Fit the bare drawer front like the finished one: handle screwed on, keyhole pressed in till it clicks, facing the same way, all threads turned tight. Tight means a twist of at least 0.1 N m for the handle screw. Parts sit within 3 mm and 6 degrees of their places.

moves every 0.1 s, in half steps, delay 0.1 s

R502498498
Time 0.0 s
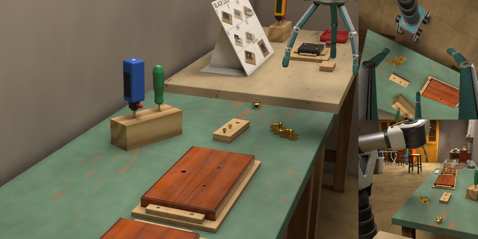C519 R590585603500600500456500410175t500404700i583548700m417548700e593545686

R496506506500504500500t500506500i495497500m505497500e501498514
R485516521500510500500t500512500i490494500m510494500e504490532
R471534544500524500500t500512500i490494500m510494500e513472565
R455552565500538500500t500511500i491495500m509495500e523456591
R444568582500550500500t500511500i490495500m510495500e526466602
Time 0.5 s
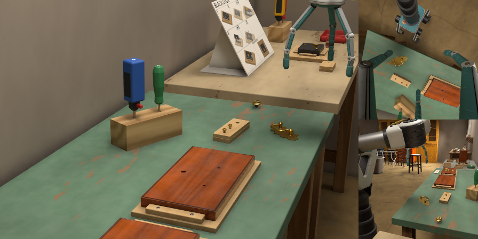C519 R587588607500600500450500413155t500417700i573542700m427542700e595542693

R437580593500556500500t500511500i490495500m509495500
R435592595500560500500t500511500i491495500m509495500
R436602591500560500500t500511500i491494500m509494500
R442610582500562500500t500511500i491494500m509494500
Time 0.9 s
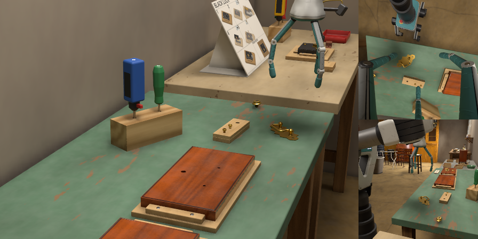C519 R579599619500600500430500428131t500429700i562536700m438536700e597541704

R449620574500560500500t500511500i490494500m510494500
R458622559500554502500t500511500i490494500m510495500
R469618544500544502500t500511500i490494500m510495500
R482600525500532502500t500511500i490494500m510494500
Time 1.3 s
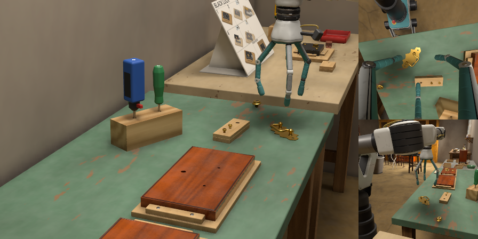C519 R569619632500600500410500457098t500446700i548528700m451528700e599553716

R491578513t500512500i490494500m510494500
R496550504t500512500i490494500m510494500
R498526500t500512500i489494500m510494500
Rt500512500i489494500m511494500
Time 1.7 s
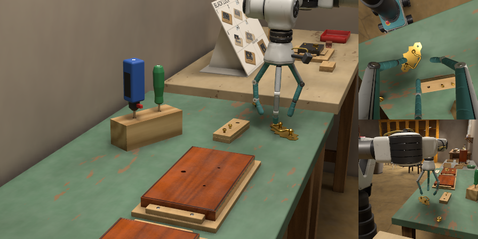C519 R567631635500600500406500467069t500461700i536520700m464521700e600558718

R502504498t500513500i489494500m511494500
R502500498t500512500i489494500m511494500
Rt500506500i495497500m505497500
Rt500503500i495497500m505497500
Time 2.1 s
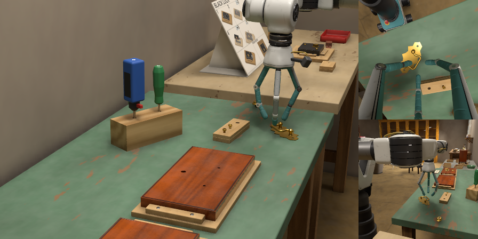C519 R567632635500600500406500467041t500476700i524514700m476514700e600559718

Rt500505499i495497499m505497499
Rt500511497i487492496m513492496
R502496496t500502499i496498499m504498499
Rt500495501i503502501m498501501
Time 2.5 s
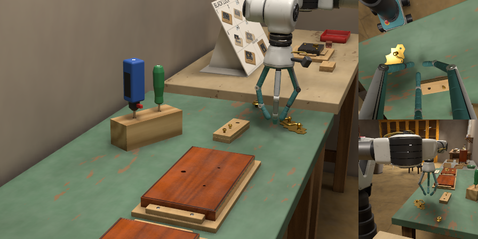C519 R567632635500600500406500467017t500486698i513507698m487508698e600559718

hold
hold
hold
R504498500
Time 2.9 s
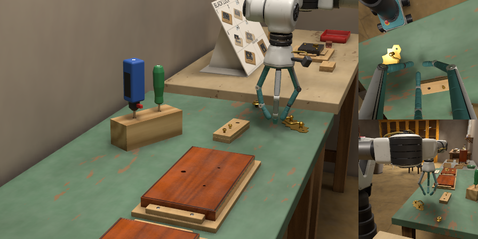C519 R568632635500600500406500467030t500478700i518511699m482510699e600558718

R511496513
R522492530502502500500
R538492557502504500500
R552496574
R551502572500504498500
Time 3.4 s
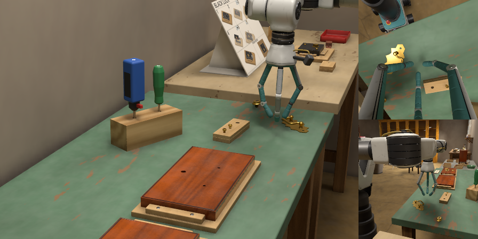C519 R571631640500600500405500468030t500478700i518511699m482510699e603558725

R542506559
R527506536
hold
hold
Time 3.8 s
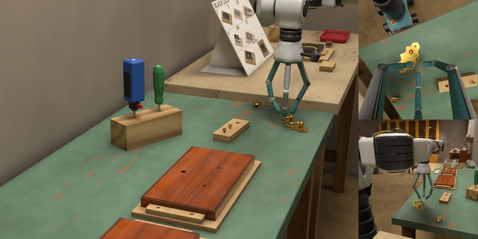C519 R577632649500600500405500469030t500478700i518511699m482510699e607559732

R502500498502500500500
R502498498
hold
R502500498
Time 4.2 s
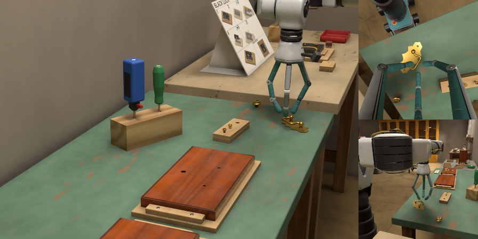C519 R577632650500600500405500469030t500478700i518511699m482510699e608559733

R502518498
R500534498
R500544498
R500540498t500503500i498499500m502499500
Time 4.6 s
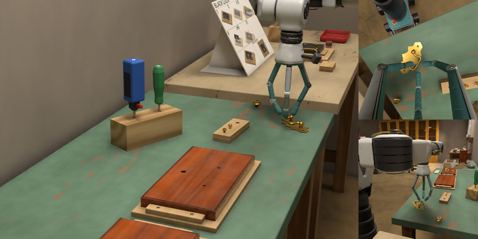C519 R578634650500600500405500469030t500478700i518511699m482510699e608560733

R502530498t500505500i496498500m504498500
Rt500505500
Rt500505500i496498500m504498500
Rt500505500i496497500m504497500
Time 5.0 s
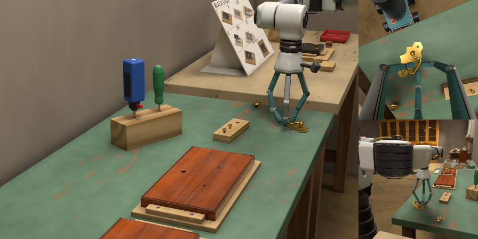C519 R578640650500600500405500469021t500484700i515509699m486508699e608563733

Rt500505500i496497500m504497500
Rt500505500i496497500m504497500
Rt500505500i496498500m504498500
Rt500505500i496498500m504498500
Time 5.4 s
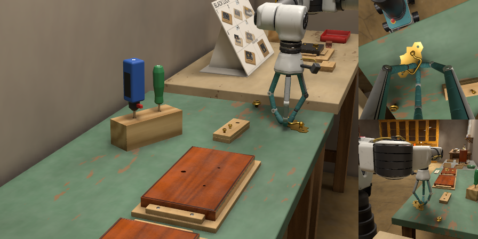C519 R578640650500600500405500469009t500490700i510505699m490506700e608563733

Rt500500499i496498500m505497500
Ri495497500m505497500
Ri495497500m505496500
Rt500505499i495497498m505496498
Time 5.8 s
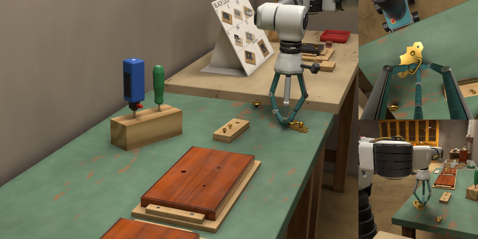C519 R578640650500600500405500469004t500489699i506504700m495504700e608563733

Rt500513495i486492492m515491492
Rt500521492i477486487m524486486
Rt500522491i474485486m526485485
Rt500520492
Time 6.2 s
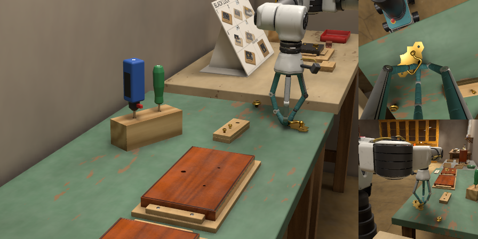C519 R578640650500600500405500469000t500492698i504502698m496502699e608563733

R500496496
R500484496
R500472496
R500466496500502500500
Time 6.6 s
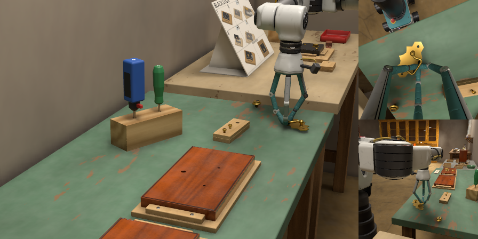C519 R577639650500600500405500469000t500493698i504501698m496502699e608562733

R502470494500506500500
R502476494500514500500
R501482492500524500500
R499484492500536500500
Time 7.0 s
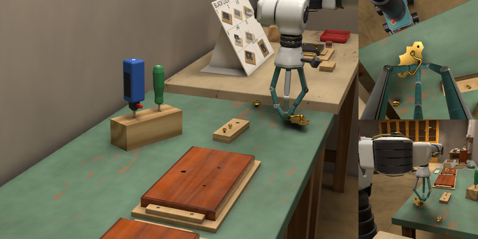C519 R577635650500600500404500472000t500493698i504501698m496502699e608561733

R499486492500546500500
R500486494500560500500e500488498
R500488494500572500500
R499488492502584500500
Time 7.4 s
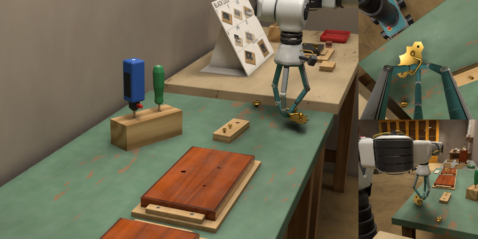C519 R577633649500600500400500498000t500493698i504501698m496502699e607559732

R499488492500594500500
R499488490500600500500
R499488490500604500500
R499488490500604500500
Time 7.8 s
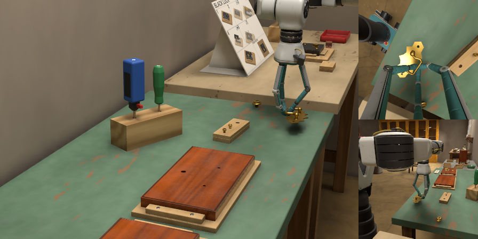C519 R577632648500600500411500545000t500493698i504501698m496502699e607558731

R499488490500606500500
R499488490500606500500
R499490490500606500500
R499490490500606500500
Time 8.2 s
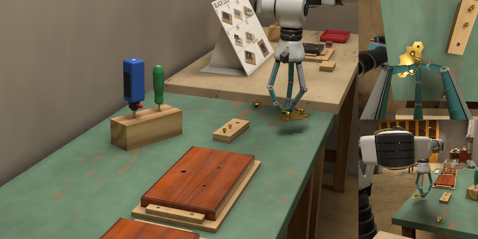C519 R577630647500600500448500585000t500493698i504501698m496502699e606557730

R499490490500606500500e498488494
R497490490500606500500e498486494
R497490488500606500500
R499490488500606500500
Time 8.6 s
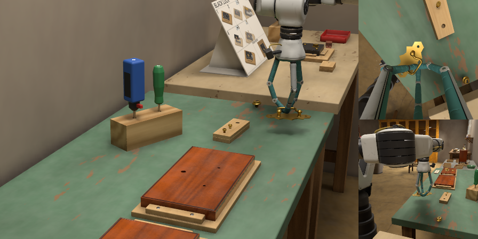C519 R576629646500600500501500600000t500493698i504501698m496502699e606555729

R499490488500606500500
R499490488500606500500
R499490488500606500500
R499490488500606500500
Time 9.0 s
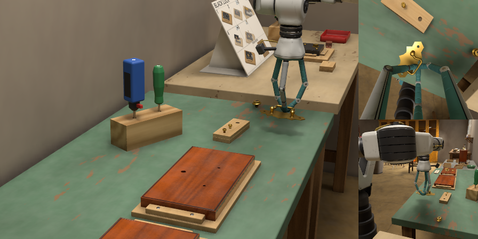C519 R576628644500600500554500584000t500493698i504501698m496502699e605553728

R499490488500606500500
R499490488500606500500
R499492488500604500500
R499492488500600500500
